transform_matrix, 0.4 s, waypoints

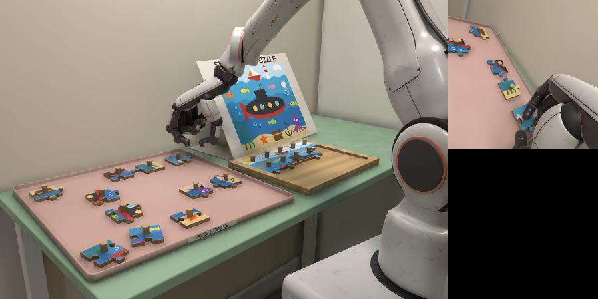R 708 26 56, -1 0 -100, 76 65 -1, 10, tips 25 44 155, 25 89 157, 9 61 105, -14 57 94, -30 55 85. Base. Camera -204 538 374, 80 -53 -30, -55 -83 -1
matrix: -0.654 0.756 -0.013 0.708 0.756 0.654 -0.004 0.026 0.005 -0.012 -1.000 0.056; gripper: 0.010; thumb: 0.025 0.044 0.155; index: 0.025 0.089 0.157; middle: 0.009 0.061 0.105; ring: -0.014 0.057 0.094; little: -0.030 0.055 0.085
base: 0.000 0.000 0.000

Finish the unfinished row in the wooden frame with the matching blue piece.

matrix: -0.730 0.683 -0.006 0.764 0.683 0.730 0.005 0.049 0.008 0.000 -1.000 0.035; gripper: 0.009; thumb: 0.025 0.045 0.155; middle: 0.008 0.061 0.106
